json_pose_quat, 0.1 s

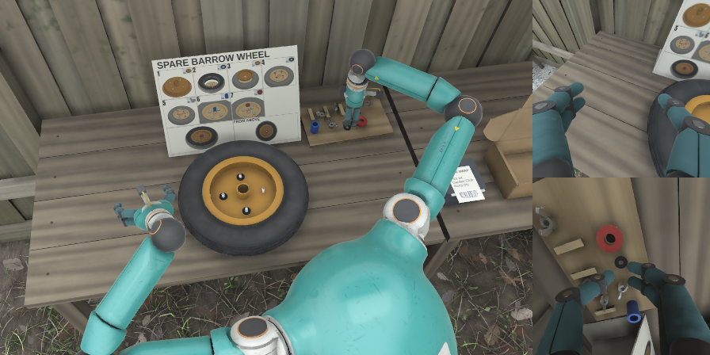R 482 -453 62, 0 1 -100, -74 68 0, 17, tips 0 -18 145, 12 16 147, -12 17 146. L 543 229 199, 81 -11 -58, -14 -99 -1, 105, tips 0 62 145, 12 -60 147, -12 -60 147. Base. Camera -115 395 1246, 42 -36 -84, -64 -77 1
{"right": {"position": [0.482, -0.453, 0.062], "rotation": [0.002, -0.403, 0.915, 0.003], "gripper": 0.017, "thumb": [0.000, -0.018, 0.145], "index": [0.012, 0.016, 0.147], "middle": [-0.012, 0.017, 0.146]}, "left": {"position": [0.543, 0.229, 0.199], "rotation": [0.029, 0.887, -0.066, 0.457], "gripper": 0.105, "thumb": [0.000, 0.062, 0.145], "index": [0.012, -0.060, 0.147], "middle": [-0.012, -0.060, 0.147]}, "base": [0.000, 0.000, 0.000]}

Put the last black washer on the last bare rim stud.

{"right": {"position": [0.482, -0.454, 0.053], "rotation": [0.001, -0.399, 0.917, -0.001], "gripper": 0.018}, "left": {"index": [0.012, -0.061, 0.147]}}
